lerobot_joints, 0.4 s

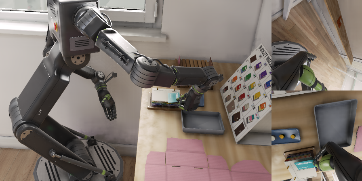R joints 42 70 -55 78 -77 89 -100, 375 -386 832, -28 86 -43, -2 -46 -89, 0, tips 15 40 124, 17 51 125, 7 45 63, -10 43 55, -22 42 51. L joints -19 8 -19 81 67 -59 32, 175 -23 607, -40 -91 -8, -52 16 84, 96, tips 15 12 123, 21 -106 124, 4 -106 125, -13 -107 122, -28 -104 102. Torso joints 411. Base. Camera -338 -1427 1616, 37 78 -51, 91 -41 3
{"right_j1.pos": 42.5, "right_j2.pos": 69.8, "right_j3.pos": -55.1, "right_j4.pos": 77.9, "right_j5.pos": -77.3, "right_j6.pos": 89.5, "right_j7.pos": -100.2, "right_grip.pos": 0, "right_thumb_x.pos": 14.7, "right_thumb_y.pos": 40.3, "right_thumb_z.pos": 124.4, "right_index_x.pos": 16.6, "right_index_y.pos": 51.3, "right_index_z.pos": 125.5, "right_middle_x.pos": 6.7, "right_middle_y.pos": 44.9, "right_middle_z.pos": 62.6, "right_ring_x.pos": -10.0, "right_ring_y.pos": 43.2, "right_ring_z.pos": 55.5, "right_little_x.pos": -21.9, "right_little_y.pos": 41.9, "right_little_z.pos": 51.1, "left_j1.pos": -18.8, "left_j2.pos": 8.4, "left_j3.pos": -18.8, "left_j4.pos": 80.6, "left_j5.pos": 67.3, "left_j6.pos": -58.8, "left_j7.pos": 32.3, "left_grip.pos": 100, "left_thumb_x.pos": 15.0, "left_thumb_y.pos": 12.0, "left_thumb_z.pos": 123.1, "left_index_x.pos": 21.1, "left_index_y.pos": -105.7, "left_index_z.pos": 124.2, "left_middle_x.pos": 4.0, "left_middle_y.pos": -106.2, "left_middle_z.pos": 125.3, "left_ring_x.pos": -12.6, "left_ring_y.pos": -106.9, "left_ring_z.pos": 121.5, "left_little_x.pos": -28.2, "left_little_y.pos": -104.4, "left_little_z.pos": 102.2, "t1.pos": 411.1, "forward.pos": 0.0, "left.pos": 0.0, "turn_left.pos": 0.0}

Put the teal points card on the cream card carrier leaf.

{"right_j1.pos": 42.5, "right_j2.pos": 70.2, "right_j3.pos": -55.6, "right_j4.pos": 80.3, "right_j5.pos": -79.9, "right_j6.pos": 88.1, "right_j7.pos": -97.9, "right_grip.pos": 0, "right_thumb_x.pos": 16.9, "right_thumb_y.pos": 49.8, "right_thumb_z.pos": 121.4, "right_index_x.pos": 18.1, "right_index_y.pos": 42.5, "right_index_z.pos": 122.3, "right_middle_x.pos": 6.7, "right_middle_y.pos": 45.0, "right_middle_z.pos": 62.5, "right_ring_x.pos": -10.1, "right_ring_y.pos": 43.5, "right_ring_z.pos": 55.2, "right_little_x.pos": -21.3, "right_little_y.pos": 41.2, "right_little_z.pos": 51.3, "left_j1.pos": -18.8, "left_j2.pos": 8.4, "left_j3.pos": -18.8, "left_j4.pos": 80.6, "left_j5.pos": 67.2, "left_j6.pos": -58.8, "left_j7.pos": 32.4, "left_grip.pos": 100, "left_thumb_x.pos": 15.0, "left_thumb_y.pos": 12.0, "left_thumb_z.pos": 123.1, "left_index_x.pos": 21.1, "left_index_y.pos": -105.6, "left_index_z.pos": 124.2, "left_middle_x.pos": 4.0, "left_middle_y.pos": -106.2, "left_middle_z.pos": 125.3, "left_ring_x.pos": -12.6, "left_ring_y.pos": -106.9, "left_ring_z.pos": 121.5, "left_little_x.pos": -28.2, "left_little_y.pos": -104.4, "left_little_z.pos": 102.2, "t1.pos": 411.0, "forward.pos": 0.1, "left.pos": 0.1, "turn_left.pos": 0.0}
